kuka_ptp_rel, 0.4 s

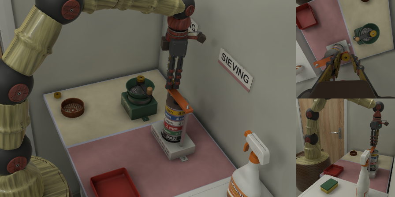R joints -7 10 21 82 0 68 -150, 614 77 248, -1 0 -100, 38 93 0, 36. Torso joints 122. Camera -75 -809 1088, 43 64 -64, 86 -51 7

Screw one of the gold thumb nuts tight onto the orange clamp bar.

PTP_REL {A1 0.15, A2 0.00, A3 0.04, A4 0.02, A5 0.41, A6 -0.10, A7 -12.83}
GRIP(22.5)
